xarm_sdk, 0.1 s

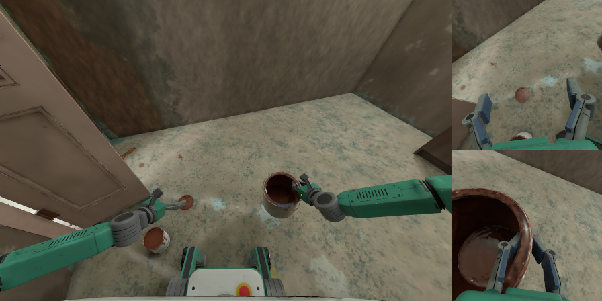R 488 -341 365, 77 7 -64, 21 -97 15, 9. L 407 238 393, 74 -27 -61, -34 -94 0, 116. Base. Head 0 48. Camera 121 -1 1017, 66 0 -75, 0 -100 0
right.set_servo_cartesian([488.0, -341.1, 365.0, 166.6, -49.2, 22.7])
right.set_gripper_position(68)
left.set_servo_cartesian([406.6, 238.2, 392.6, 179.8, -52.0, -19.7])
left.set_gripper_position(850)
base.move(0.0, 0.0, 0.0)
head.move(0.1, 48.1)

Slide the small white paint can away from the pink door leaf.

right.set_servo_cartesian([486.5, -341.8, 368.9, 168.9, -49.8, 21.0])
right.set_gripper_position(6)
left.set_servo_cartesian([406.6, 238.1, 392.9, 179.9, -52.1, -19.7])
base.move(-0.9, -18.2, 5.5)
